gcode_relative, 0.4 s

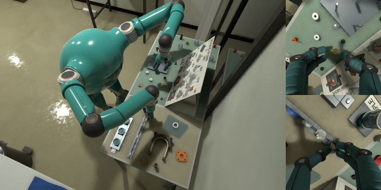R 458 -58 40, -6 -2 -100, -86 51 4, 11, tips 0 -14 145, 12 14 146, -12 13 146. L 375 204 112, 0 0 -100, 55 84 0, 30, tips 0 24 145, 12 -23 147, -12 -23 147. Base. Camera 690 -416 965, -30 41 -86, 81 59 0

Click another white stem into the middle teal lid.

T1 G91 G1 X0.1 Y-0.1 Z-2.1 A0.0 B0.0 C0.0 S0.0
T1 M100 (thumb) 0.0 4.7 0.0
T1 M100 (index) 0.0 -4.4 0.1
T1 M100 (middle) 0.0 -5.5 0.1
T2 G91 G1 X0.0 Y0.0 Z0.0 A0.0 B0.0 C0.0 S29.9
